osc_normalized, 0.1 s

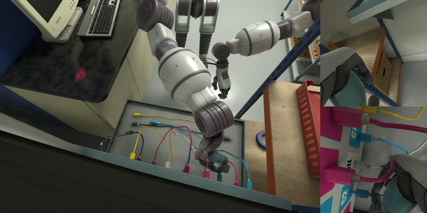R 930 137 907, 48 68 -55, -16 -55 -82, 0, tips 23 53 133, 28 70 136, 9 56 78. L 454 177 703, 0 0 -100, -88 -48 0, 16, tips 24 -32 133, 25 -84 135, 9 -54 93. Base. Camera 1015 -30 1539, -45 -14 -88, -15 99 -7

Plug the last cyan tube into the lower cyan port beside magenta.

[0.000, 0.000, 0.000, 0.000, 0.000, 0.000, 1.00, 0.002, 0.013, -0.013, 0.006, -0.012, -0.013, 0.000, 0.000, 0.000, 0.000, 0.000, 0.000, 0.000, 0.000, 0.000, 0.72, 0.000, 0.000, 0.000, 0.000, 0.000, 0.000, 0.000, 0.000, 0.000, 0.000, 0.000, 0.000]
